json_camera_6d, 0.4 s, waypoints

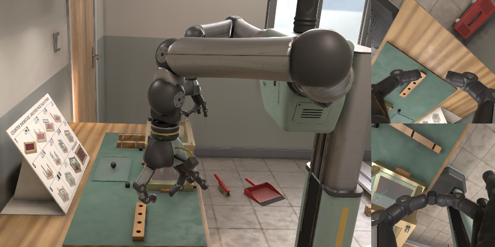R 7 -36 1600, -6 95 31, 80 -14 58, 11, tips 0 -17 129, 23 78 145, 0 11 130, -23 77 145. L -51 165 874, -5 95 32, -78 16 -60, 34, tips 0 27 129, 23 -102 129, 0 -25 131, -23 -100 131. Base. Camera 656, 5 -95 -32
{"right": {"position": [0.007, -0.036, 1.600], "rotation": [-0.596, -0.281, 0.752, 0.801, -0.138, 0.583], "gripper": 0.011, "thumb": [0.000, -0.017, 0.129], "index": [0.023, 0.078, 0.145], "middle": [0.000, 0.011, 0.130], "ring": [-0.023, 0.077, 0.145]}, "left": {"position": [-0.051, 0.165, 0.874], "rotation": [0.621, 0.283, -0.731, -0.782, 0.164, -0.601], "gripper": 0.034, "thumb": [0.000, 0.027, 0.129], "index": [0.023, -0.102, 0.129], "middle": [0.000, -0.025, 0.131], "ring": [-0.023, -0.100, 0.131]}, "base": [0.000, 0.000, 0.000]}

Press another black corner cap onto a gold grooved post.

{"right": {"position": [0.007, -0.041, 1.533], "rotation": [-0.710, -0.257, 0.656, 0.702, -0.186, 0.687], "gripper": 0.000, "thumb": [0.000, -0.011, 0.126], "index": [0.023, 0.078, 0.145], "middle": [0.000, 0.003, 0.126], "ring": [-0.023, 0.078, 0.145]}, "left": {"position": [-0.051, 0.166, 0.873], "rotation": [0.621, 0.284, -0.731, -0.782, 0.164, -0.601], "gripper": 0.034, "thumb": [0.000, 0.027, 0.129], "index": [0.023, -0.102, 0.129], "middle": [0.000, -0.025, 0.131], "ring": [-0.023, -0.104, 0.128]}, "base": [0.000, 0.000, 0.000]}
